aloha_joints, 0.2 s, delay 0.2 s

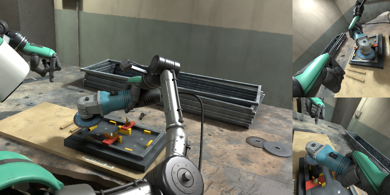R joints 100 22 -49 76 87 -77 -5, 649 9 155, -10 26 -96, 56 81 16, 26, tips 22 28 122, 18 76 124, 4 62 123, -12 64 120, -27 69 109. L joints 137 83 -88 111 107 -63 -4, 560 278 205, 19 -14 -97, -79 56 -24, 0, tips 21 -44 80, 18 -45 124, 6 -44 74, -10 -40 66, -23 -38 60. Torso joints 75. Base. Camera 6 -509 500, 77 53 -35, 59 -80 7
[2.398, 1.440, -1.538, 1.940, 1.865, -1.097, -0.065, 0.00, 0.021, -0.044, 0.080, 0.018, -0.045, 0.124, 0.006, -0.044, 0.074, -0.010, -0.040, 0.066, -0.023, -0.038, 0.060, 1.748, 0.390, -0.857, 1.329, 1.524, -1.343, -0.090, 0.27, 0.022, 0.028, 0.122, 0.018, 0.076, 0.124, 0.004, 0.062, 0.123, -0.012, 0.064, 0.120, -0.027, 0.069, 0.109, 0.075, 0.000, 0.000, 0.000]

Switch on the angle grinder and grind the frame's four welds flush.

[2.398, 1.444, -1.537, 1.945, 1.864, -1.097, -0.064, 0.00, 0.021, -0.044, 0.080, 0.017, -0.047, 0.124, 0.006, -0.044, 0.074, -0.010, -0.040, 0.067, -0.023, -0.038, 0.060, 1.749, 0.389, -0.845, 1.320, 1.545, -1.348, -0.091, 0.11, 0.022, 0.064, 0.106, 0.019, 0.050, 0.118, 0.005, 0.056, 0.120, -0.012, 0.064, 0.120, -0.027, 0.068, 0.109, 0.075, 0.000, 0.000, 0.000]
